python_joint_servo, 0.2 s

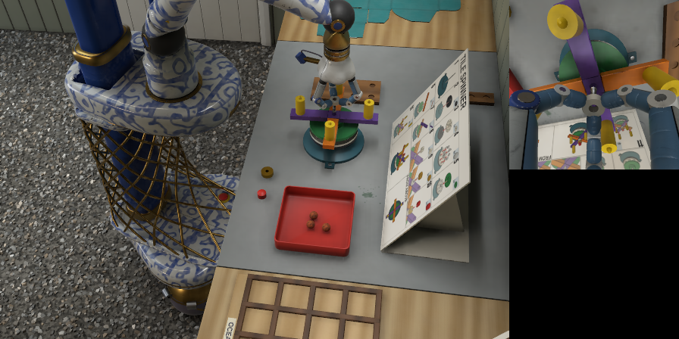R joints 29 32 44 96 -25 63 -39, 530 28 137, 0 -1 -100, 47 88 -1, 20, tips 0 -19 131, 16 9 131, -15 9 131. Torso joints 495. Base. Camera 983 -1106 1228, -36 58 -73, 89 46 -7
arm.servo_j([0.498, 0.552, 0.767, 1.673, -0.429, 1.097, -0.682])
arm.gripper.move(0.020)
arm.move_thumb(0.000, -0.019, 0.131)
arm.move_index(0.016, 0.009, 0.131)
arm.move_middle(-0.015, 0.009, 0.131)
torso.move(0.495)
base.move(0.000, 0.000, 0.000)

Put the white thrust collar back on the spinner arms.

arm.servo_j([0.491, 0.565, 0.757, 1.688, -0.441, 1.070, -0.673])
arm.gripper.move(0.005)
arm.move_thumb(0.000, -0.011, 0.127)
arm.move_index(0.005, 0.003, 0.124)
arm.move_middle(-0.005, 0.003, 0.125)
